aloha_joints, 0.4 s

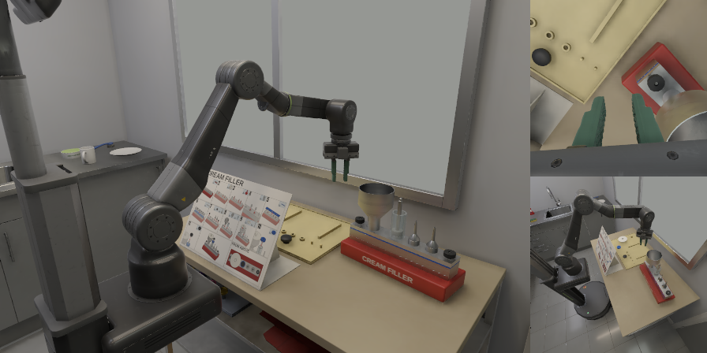R joints 5 47 53 0 79 -51, 683 -120 263, 1 0 -100, 72 -70 1, 27. Torso joints 545. Base. Camera -298 -807 665, 65 70 -32, 73 -69 -2
[0.085, 0.828, 0.927, -0.004, 1.379, -0.882, 0.25, 0.545, 0.000, 0.000, 0.000]

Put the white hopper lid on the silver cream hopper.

[-0.074, 0.822, 1.055, -0.008, 1.261, -0.675, 0.27, 0.545, 0.000, 0.000, 0.000]
